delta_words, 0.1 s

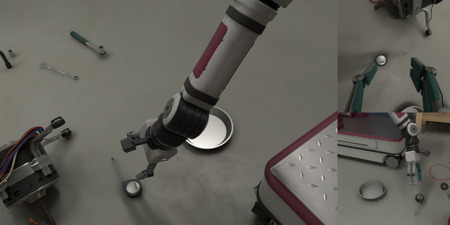R -110 713 413, -48 86 15, -29 -31 90, 73. Camera 847, -4 79 61, 100 5 0

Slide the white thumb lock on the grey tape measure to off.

R left 3 down 18 near 3 tipnear 6 ccw 7 tipleft 3
